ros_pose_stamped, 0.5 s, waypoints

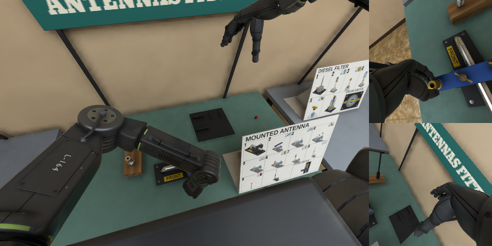R 440 -243 519, 0 1 -100, 91 42 0, 81, tips 13 -10 103, 18 89 104, 3 90 105, -11 90 102, -24 88 86. L 236 -94 118, 15 -38 -91, 33 -85 41, 19, tips 12 -21 104, 19 -53 105, 5 -53 105, -9 -36 47, -18 -35 43. Base. Head -14 55. Camera 122 -21 709, 56 -14 -82, -24 -97 0
right_pose: {position: {x: 0.4397, y: -0.2428, z: 0.5186}, orientation: {x: -0.537, y: -0.844, z: -0.002, w: 0.003}}
right_gripper: {position: 0.0806}
right_thumb: {thumb_x: 0.0126, thumb_y: -0.0104, thumb_z: 0.1033}
right_index: {index_x: 0.0177, index_y: 0.0890, index_z: 0.1043}
right_middle: {middle_x: 0.0033, middle_y: 0.0896, middle_z: 0.1053}
right_ring: {ring_x: -0.0106, ring_y: 0.0899, ring_z: 0.1022}
right_little: {little_x: -0.0237, little_y: 0.0879, little_z: 0.0858}
left_pose: {position: {x: 0.2363, y: -0.0938, z: 0.1182}, orientation: {x: 0.961, y: 0.178, z: 0.040, w: 0.208}}
left_gripper: {position: 0.0188}
left_thumb: {thumb_x: 0.0124, thumb_y: -0.0214, thumb_z: 0.1045}
left_index: {index_x: 0.0193, index_y: -0.0530, index_z: 0.1047}
left_middle: {middle_x: 0.0050, middle_y: -0.0525, middle_z: 0.1046}
left_ring: {ring_x: -0.0089, ring_y: -0.0360, ring_z: 0.0469}
left_little: {little_x: -0.0182, little_y: -0.0347, little_z: 0.0426}
base: {forward: 0.0000, left: 0.0000, turn_left: 0.000}
head: {pan: -0.243, tilt: 0.958}

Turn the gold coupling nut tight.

right_pose: {position: {x: 0.4403, y: -0.2424, z: 0.5184}, orientation: {x: -0.537, y: -0.844, z: -0.002, w: 0.003}}
right_thumb: {thumb_x: 0.0125, thumb_y: -0.0103, thumb_z: 0.1033}
left_pose: {position: {x: 0.2380, y: -0.0934, z: 0.1185}, orientation: {x: 0.960, y: 0.180, z: 0.044, w: 0.211}}
left_gripper: {position: 0.0295}
left_thumb: {thumb_x: 0.0129, thumb_y: -0.0177, thumb_z: 0.1040}
left_index: {index_x: 0.0192, index_y: -0.0601, index_z: 0.1047}
left_middle: {middle_x: 0.0050, middle_y: -0.0593, middle_z: 0.1046}
left_ring: {ring_x: -0.0089, ring_y: -0.0350, ring_z: 0.0499}
left_little: {little_x: -0.0182, little_y: -0.0342, little_z: 0.0446}
